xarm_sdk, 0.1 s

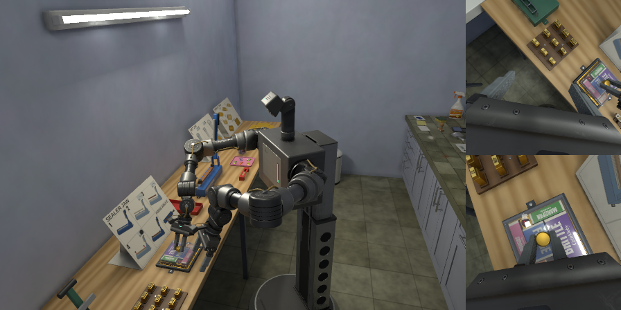R 618 7 54, 37 36 -86, 70 -71 0, 26. L 558 278 205, 48 2 -88, 3 -100 -1, 109. Base. Camera 659 1259 1076, -24 -88 -41, -96 29 -6
right.set_servo_cartesian([617.7, 7.2, 54.4, 179.9, -30.9, 44.6])
right.set_gripper_position(204)
left.set_servo_cartesian([557.6, 278.4, 204.7, -179.7, -28.9, 1.8])
left.set_gripper_position(844)
base.move(0.0, 0.0, 0.0)

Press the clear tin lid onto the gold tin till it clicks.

right.set_servo_cartesian([617.9, 7.5, 55.3, 180.1, -30.4, 44.6])
right.set_gripper_position(374)
left.set_servo_cartesian([558.2, 278.5, 204.9, -179.7, -28.8, 1.8])
base.move(0.1, 0.0, 0.0)
